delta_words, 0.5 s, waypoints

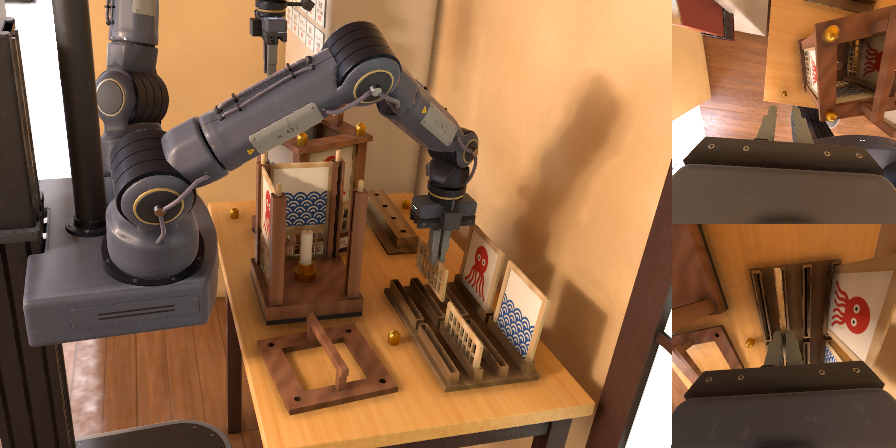R 231 621 1143, 0 100 0, 97 0 25, 5. L -126 392 1573, 0 100 0, 33 0 -95, 20. Base. Camera 756, 3 44 90, 100 -6 0

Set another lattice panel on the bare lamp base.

R left 75 up 161 away 25 tipaway 0 close 5 L right 0 B500500500
